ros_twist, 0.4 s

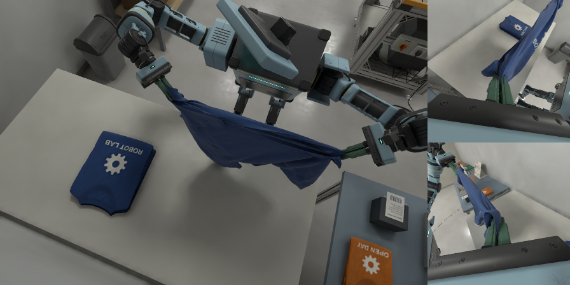R 500 -275 456, 39 82 -42, 90 -43 0, 3. L 499 298 463, 30 -64 -70, -90 -43 1, 3. Base. Camera 923 11 1159, -41 -12 -91, -36 93 4

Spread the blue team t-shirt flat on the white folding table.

right_twist: {linear: {x: 0.086, y: 0.005, z: 0.074}, angular: {x: 0.10, y: -0.06, z: -0.26}}
right_gripper: {position: 0.000}
left_twist: {linear: {x: 0.085, y: -0.006, z: 0.074}, angular: {x: -0.19, y: -0.12, z: 0.24}}
left_gripper: {position: 0.000}
cmd_vel: {linear: {x: 0.000, y: 0.000}, angular: {z: 0.000}}
